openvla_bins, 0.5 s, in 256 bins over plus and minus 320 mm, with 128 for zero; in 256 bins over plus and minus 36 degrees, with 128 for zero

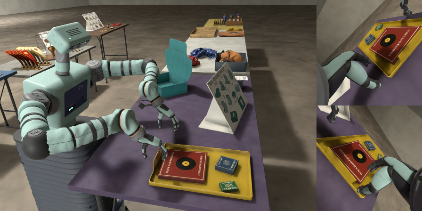R -15 199 989, 6 88 48, 99 0 -12, 56, tips 12 5 104, 18 74 106, 3 74 105. L 44 105 1177, 4 92 39, -90 -13 41, 57, tips 13 -4 104, 17 -74 105, 4 -74 105. Base. Camera 698, -6 -90 -43

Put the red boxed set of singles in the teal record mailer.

147 145 117 135 162 144 179 128 128 128 128 128 128 128 128 128 144 145 117 121 81 109 182 128 128 128 128 128 128 128 128 128 128 128 128
